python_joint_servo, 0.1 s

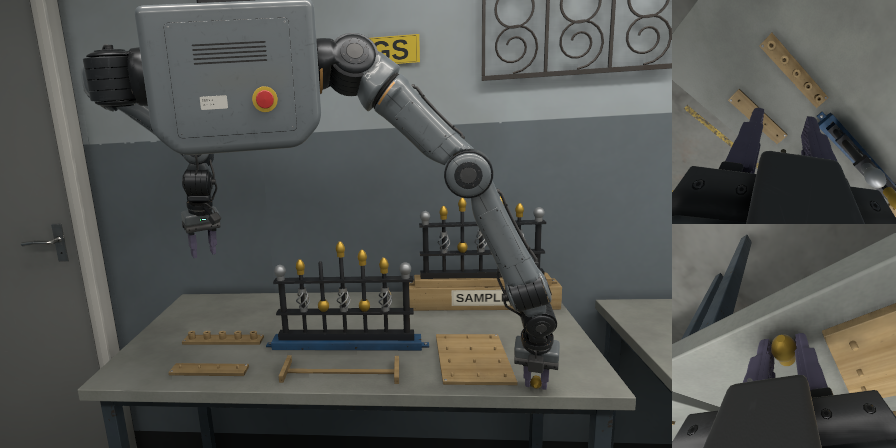R joints -27 45 -57 32 22 15 -75, -47 -644 779, 28 -17 -95, 52 86 0, 26. L joints 93 23 -135 122 -55 -29 -155, 344 162 1074, 19 7 -98, 37 -93 0, 44. Torso joints 697. Base. Camera -1088 -66 1468, 97 -11 -24, -12 -99 -6
right.servo_j([-0.475, 0.787, -1.002, 0.554, 0.389, 0.266, -1.301])
right.gripper.move(0.026)
left.servo_j([1.626, 0.393, -2.352, 2.124, -0.956, -0.507, -2.706])
left.gripper.move(0.044)
torso.move(0.697)
base.move(0.000, 0.000, 0.000)

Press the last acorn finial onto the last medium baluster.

right.gripper.move(0.000)
